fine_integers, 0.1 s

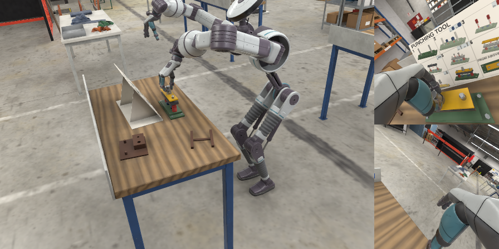R 591 -517 333, 1 1 -100, 31 -95 -1, 119, tips 21 -14 152, 30 130 154, 6 130 155. L 657 0 147, -1 1 -100, -93 -36 1, 15, tips 22 -41 153, 33 -76 154, 8 -77 155. Base. Camera 1109 1621 894, -27 -81 -52, -93 37 -8
59136,-51696,33270,-30890,-4987,-151,11900,2129,-1362,15190,2992,12960,15360,577,13026,15451,65697,-47,14657,-25902,17745,186,1524,2172,-4071,15293,3332,-7600,15444,842,-7671,15466,0,0,0

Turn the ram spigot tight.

59159,-51659,33294,-30908,-4990,-141,11900,2125,-1353,15192,2996,12954,15362,572,13023,15453,65623,-5,14657,-21188,23257,44,30,2230,-5452,14904,3214,-6910,15246,854,-7063,15168,6,2,-2
